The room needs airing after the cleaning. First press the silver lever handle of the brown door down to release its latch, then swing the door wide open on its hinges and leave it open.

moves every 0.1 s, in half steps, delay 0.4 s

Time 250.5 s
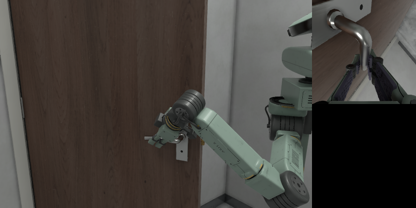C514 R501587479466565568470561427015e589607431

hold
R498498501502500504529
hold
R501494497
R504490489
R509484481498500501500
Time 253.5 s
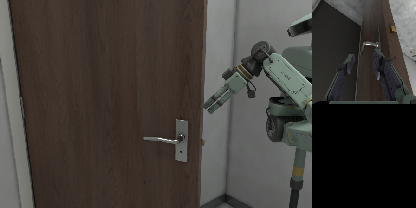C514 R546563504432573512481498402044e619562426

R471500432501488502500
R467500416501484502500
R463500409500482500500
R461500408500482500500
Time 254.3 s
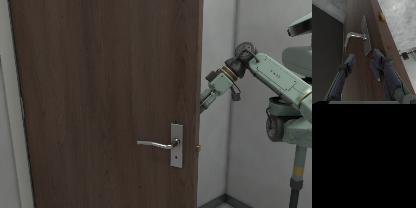C514 R531563482431572494497488401042e622566425

R444498420500482500500
R443500423499484503500
R442500425499484503500
R441500428498484501500
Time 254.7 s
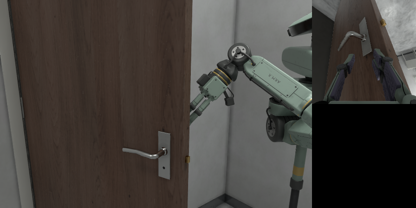C514 R521563464432572486508488401043e622567425

R443498436500486500500
R448498442501486502500
R451498450499488503500
R453500455498488501500
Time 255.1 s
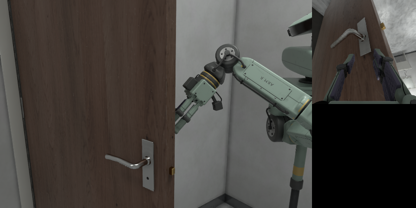C514 R509563447434572478519488403044e617566425

R457500462498490501500
R463498466499492503500
R467498471499494503500
R471498474500494500500
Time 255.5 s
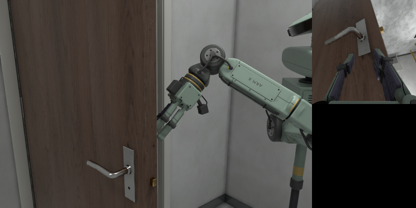C514 R500563437436572473528488405044e612564426

R477500482500494500500
R485500487
R489500490
R489500490500498500500
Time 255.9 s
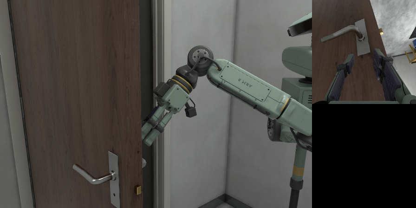C514 R491563428438572468534488407044e605562428

hold
hold
hold
R511486506
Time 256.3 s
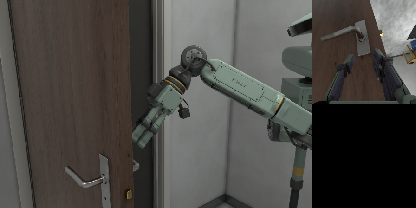C514 R488563426439572467536488407044e603562429

R524470513500500500540
R539454522500500500540
R546444525500500500540
R547444527500500500540
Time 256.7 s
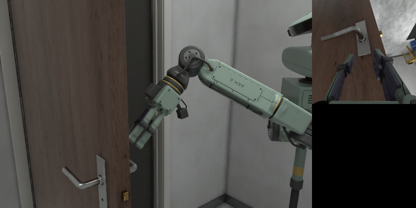C514 R487563425439572466537488408044e602561429

R544448524500500500540
R535460519500500500540
R525472513500500500540
R512486508500500500539
